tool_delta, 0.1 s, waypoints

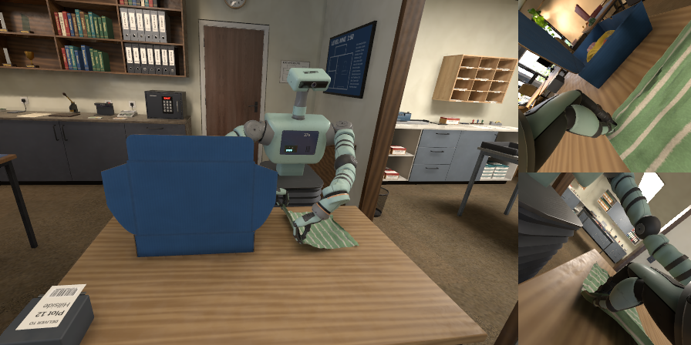R 133 510 966, 34 94 6, 93 -34 15, 0, tips 13 32 105, 19 41 105, 6 37 105. L 172 518 738, 0 100 0, 99 0 13, 0, tips 11 -35 105, 18 -41 105, 4 -39 106. Base. Camera 566, 2 35 94, 100 -5 0

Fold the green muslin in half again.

R501501500500499500501t503524490i497485493m498494496 L499501500501501500500t504478490i498514493m500508496 B500501500
